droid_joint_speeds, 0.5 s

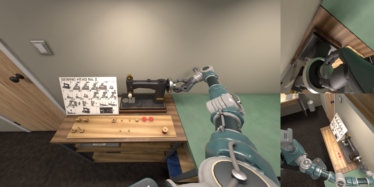R joints 57 57 -32 31 107 -107 86, 551 -465 214, 33 94 0, -13 5 -99, 39, tips 13 18 124, 24 72 125, 7 74 125, -10 43 56, -22 42 51. Torso joints 728. Base. Head -21 44. Camera 130 -35 653, 68 -25 -69, -35 -94 0

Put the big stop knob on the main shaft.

[-1.23, 0.39, 0.61, 1.03, 0.70, 1.24, -0.96, 0.49, 0.002, -0.013, 0.001, 0.000, 0.014, 0.001, 0.000, 0.012, 0.000, 0.000, 0.000, 0.000, 0.000, 0.000, 0.000, -0.001, 0.000, 0.000, 0.000, 0.00, 0.00]
